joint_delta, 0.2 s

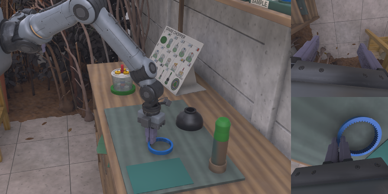R joints 41 131 -120 93 -19 27 -85, -113 -723 37, 0 0 -100, -55 -83 0, 8. L joints 63 -20 -10 40 -1 -106 23, 666 -11 140, 0 0 -100, 0 100 0, 94. Torso joints 734. Base. Camera -1105 -729 716, 89 3 -45, 3 -100 0

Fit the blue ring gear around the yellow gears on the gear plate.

R467525547536484500512492 L501500500499500500500500
